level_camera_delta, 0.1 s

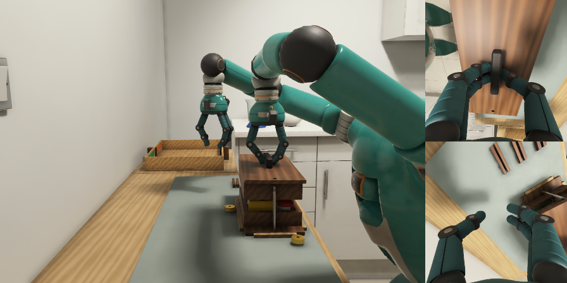R 2 196 1146, 0 100 0, 85 0 -52, 36, tips 0 -27 145, 12 26 147, -12 26 147. L 138 207 943, 2 100 0, -100 2 0, 10, tips 0 13 144, 12 -13 146, -12 -14 146. Base. Camera 1197, 0 17 99, 100 2 0

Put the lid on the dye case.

R500500500500500500501t500500500i500501500m500501500 L499507500500500499490t500477487i500521490m500519491
